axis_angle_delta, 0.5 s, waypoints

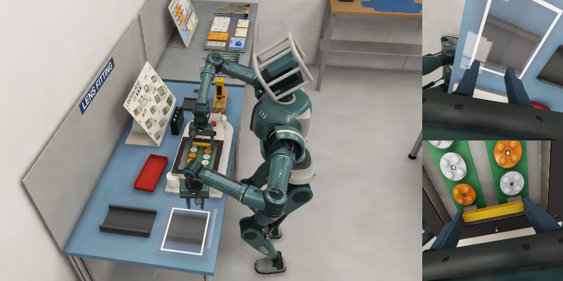R 399 -21 100, 0 0 -100, 99 -13 0, 91. L 401 418 175, 1 -1 -100, 100 0 1, 41. Base. Camera 292 1318 1364, 3 -73 -68, -100 -3 -2

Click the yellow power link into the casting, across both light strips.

right position: 0.0 0.0 -1.0; rotation: -0.43 0.73 0.53 0.6; gripper: 8.1
left position: 0.0 0.0 0.0
base: 0.0 0.0 0.0
